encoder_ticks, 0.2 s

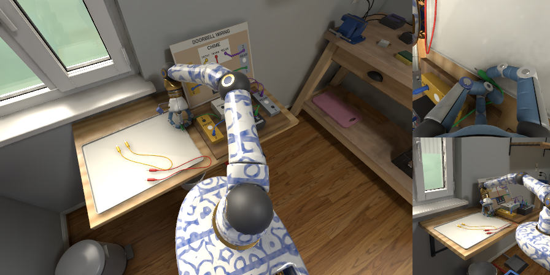R joints -156 -74 -121 67 -42 96 37, 511 51 854, -55 4 -84, 83 -9 -55, 27, tips 0 28 101, 16 9 132, -16 8 132. Torso joints 527. Base. Camera 5 126 1538, 51 -19 -84, -35 -94 0
271,1205,669,2812,1575,3143,2469,27,0,28,101,16,9,132,-16,8,132,527,0,0,2048

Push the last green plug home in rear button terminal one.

273,1197,668,2809,1577,3141,2465,28,0,28,101,17,9,132,-16,10,132,526,0,0,2048
